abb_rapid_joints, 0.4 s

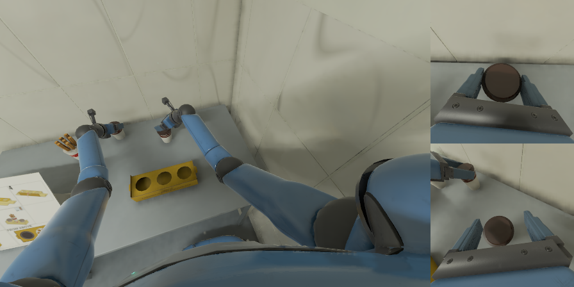R joints -20 42 57 27 -56 145, 745 121 977, 50 59 -64, 76 -65 0, 88. L joints 19 45 44 27 -45 144, 817 400 935, 77 -7 -64, -9 -100 0, 76. Torso joints 685. Base. Camera 102 -16 1602, 58 -13 -81, -22 -98 0
T_ROB_R: MoveAbsJ [-20.4,42.1,57.2,26.9,-56.1,144.6], vmax, fine, tool0;
T_ROB_R: g_MoveTo 88.0;
T_ROB_L: MoveAbsJ [19.4,45.1,44.2,26.7,-44.9,144.0], vmax, fine, tool0;
T_ROB_L: g_MoveTo 75.5;
Set_torso [685.2];
Set_base [0.0,0.0,0.0];

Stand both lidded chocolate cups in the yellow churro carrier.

T_ROB_R: MoveAbsJ [-19.3,33.0,74.1,25.7,-63.5,147.3], vmax, fine, tool0;
T_ROB_R: g_MoveTo 93.8;
T_ROB_L: MoveAbsJ [19.3,45.1,43.5,26.9,-44.2,143.6], vmax, fine, tool0;
T_ROB_L: g_MoveTo 73.0;
